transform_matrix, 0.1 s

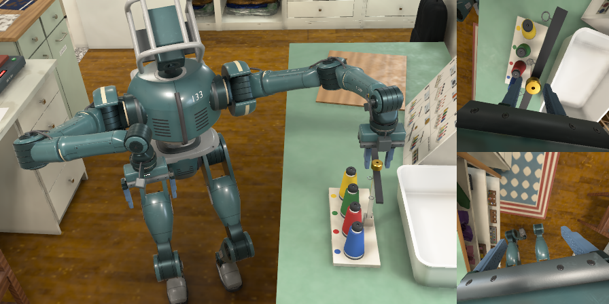R 392 -140 209, 0 0 -100, 0 -100 0, 110. L 514 469 257, -1 1 -100, 30 95 0, 43. Base. Camera 1421 -133 1168, -76 16 -63, 26 96 -7
right matrix: 1.000 0.000 0.000 0.392 0.000 -1.000 0.000 -0.140 0.000 0.000 -1.000 0.209; gripper: 0.110
left matrix: -0.953 0.303 -0.006 0.514 0.303 0.953 0.007 0.469 0.007 0.005 -1.000 0.257; gripper: 0.043
base: 0.000 0.000 0.000

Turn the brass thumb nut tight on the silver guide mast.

left matrix: -0.953 0.303 -0.005 0.514 0.303 0.953 0.006 0.469 0.007 0.004 -1.000 0.257; gripper: 0.003
